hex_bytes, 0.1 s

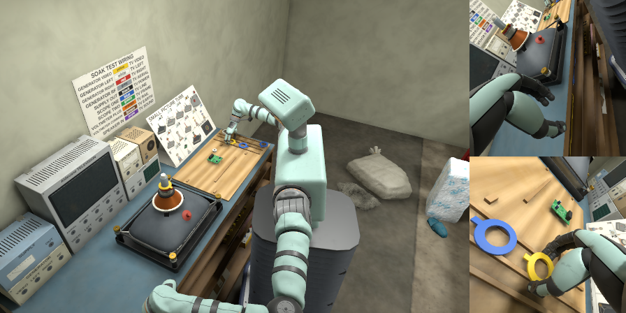R -15 1064 1449, 0 100 0, -59 0 -81, 44, tips 13 10 105, 20 67 105, 6 67 105. L -177 915 443, 1 100 0, 22 0 -97, 36, tips 13 -15 104, 20 -63 106, 6 -64 105. Base. Camera 1868, 0 63 78, 100 0 0

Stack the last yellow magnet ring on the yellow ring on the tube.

800800800800800800A428068387FA8027EC7FC7FF7EC7FC8008008008008008008D6800800800800800800800800800800800800
